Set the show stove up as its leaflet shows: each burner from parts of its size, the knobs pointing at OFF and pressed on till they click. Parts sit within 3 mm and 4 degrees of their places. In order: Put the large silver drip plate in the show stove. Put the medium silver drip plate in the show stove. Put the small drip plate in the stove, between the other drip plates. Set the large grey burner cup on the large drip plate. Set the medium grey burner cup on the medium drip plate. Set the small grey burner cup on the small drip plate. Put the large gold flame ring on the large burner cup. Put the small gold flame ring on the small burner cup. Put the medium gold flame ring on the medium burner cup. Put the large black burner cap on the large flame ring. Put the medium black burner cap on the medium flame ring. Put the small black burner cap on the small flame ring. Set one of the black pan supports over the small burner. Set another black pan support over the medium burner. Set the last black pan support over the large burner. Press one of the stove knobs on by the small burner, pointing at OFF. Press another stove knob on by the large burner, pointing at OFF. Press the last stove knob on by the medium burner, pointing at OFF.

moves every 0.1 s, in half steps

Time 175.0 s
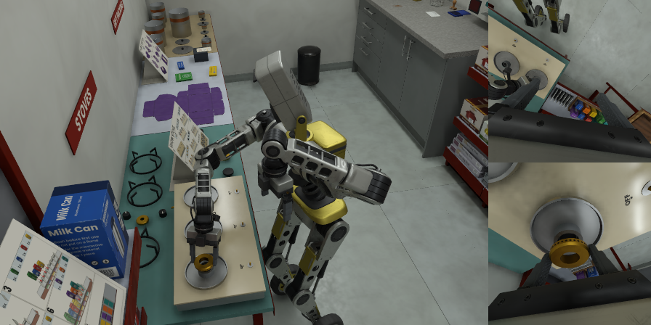C537 R445786480492593463598500479071e446739572 L509699459500600500547500412110e572678453

R502524506
R502522504
R500520504
R500516502
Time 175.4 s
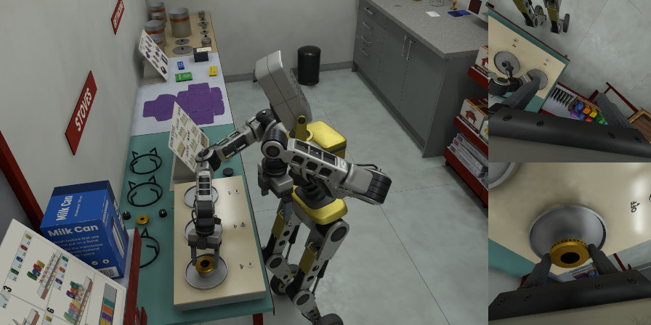C537 R445791481492593463598500480071e446741573 L509699459500600500547500412110e572678453

R500510500
R500506500
hold
hold
R500502500500500500517
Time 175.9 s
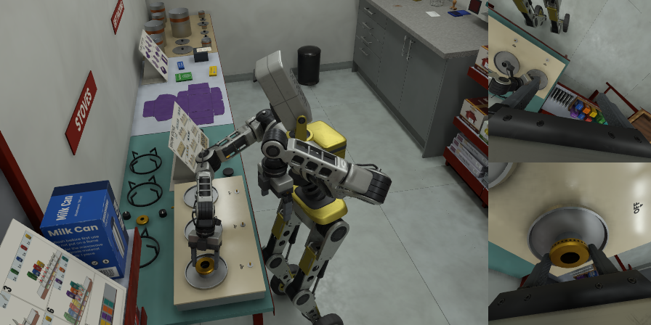C537 R445791481492593463598500480071e447742573 L509699459500600500547500412110e572678453

hold
hold
hold
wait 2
R498476502
